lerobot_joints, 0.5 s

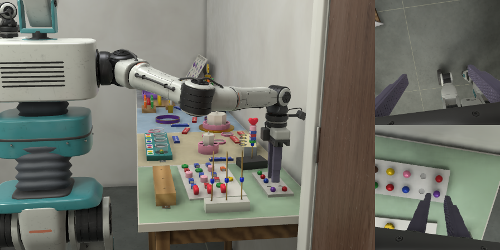R joints 102 145 -100 84 -99 86 -149, -50 -703 61, 0 0 -100, -100 1 0, 28. L joints 120 42 -95 106 -65 98 -115, 406 172 312, 0 0 -100, 0 -100 0, 128. Torso joints 374. Base. Camera -1308 -262 556, 96 -13 -24, -13 -99 0
{"right_j1.pos": 101.9, "right_j2.pos": 144.7, "right_j3.pos": -100.2, "right_j4.pos": 84.2, "right_j5.pos": -99.3, "right_j6.pos": 85.9, "right_j7.pos": -148.6, "right_grip.pos": 22, "left_j1.pos": 119.6, "left_j2.pos": 41.6, "left_j3.pos": -94.8, "left_j4.pos": 105.5, "left_j5.pos": -64.6, "left_j6.pos": 98.3, "left_j7.pos": -115.0, "left_grip.pos": 100, "t1.pos": 374.3, "forward.pos": 0.0, "left.pos": 0.0, "turn_left.pos": 0.0}

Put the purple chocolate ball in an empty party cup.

{"right_j1.pos": 102.9, "right_j2.pos": 144.3, "right_j3.pos": -102.4, "right_j4.pos": 83.6, "right_j5.pos": -100.1, "right_j6.pos": 84.1, "right_j7.pos": -148.3, "right_grip.pos": 22, "left_j1.pos": 119.6, "left_j2.pos": 41.5, "left_j3.pos": -94.8, "left_j4.pos": 105.5, "left_j5.pos": -64.6, "left_j6.pos": 98.3, "left_j7.pos": -115.0, "left_grip.pos": 100, "t1.pos": 374.3, "forward.pos": 0.2, "left.pos": 0.0, "turn_left.pos": 0.0}
